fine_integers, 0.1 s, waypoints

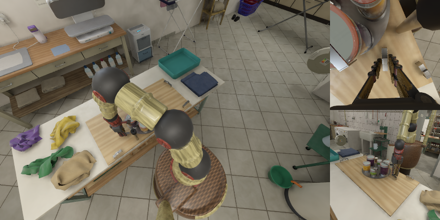R 520 189 59, -1 0 -100, -90 44 0, 23. Camera 34 154 1003, 42 -31 -85, -59 -80 0
51956,18931,5910,16522,-26652,-8,2337

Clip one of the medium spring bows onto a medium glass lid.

51938,18923,6015,16712,-26563,28,813
